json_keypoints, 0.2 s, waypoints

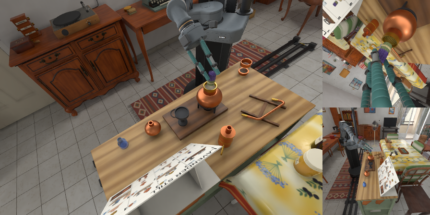R 528 167 254, 39 68 -62, -32 -53 -79, 41. Base. Camera 1034 282 722, -46 -40 -79, -47 87 -16
{"arm": {"points": [481.3, 85.0, 327.9, 537.7, 182.9, 277.4, 518.7, 150.7, 229.9]}, "base": [0.0, 0.0, 0.000]}

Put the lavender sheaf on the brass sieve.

{"arm": {"points": [482.6, 83.0, 315.1, 538.6, 181.0, 264.9, 520.3, 150.1, 218.5]}, "base": [0.4, -0.2, 0.000]}
